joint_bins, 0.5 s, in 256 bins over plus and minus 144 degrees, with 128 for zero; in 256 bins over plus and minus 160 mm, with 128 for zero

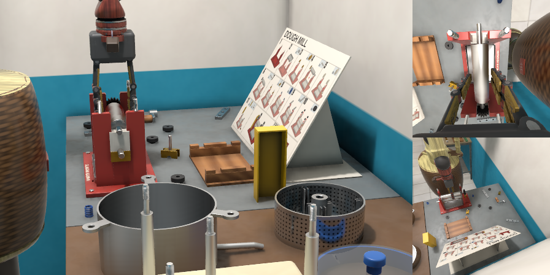R joints 3 -9 47 121 1 20 -88, 352 -14 135, 0 1 -100, -99 11 0, 51. Torso joints 265. Camera 126 -1412 523, 28 91 -30, 95 -30 -1

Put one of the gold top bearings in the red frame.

128 125 124 129 128 134 134 50 128
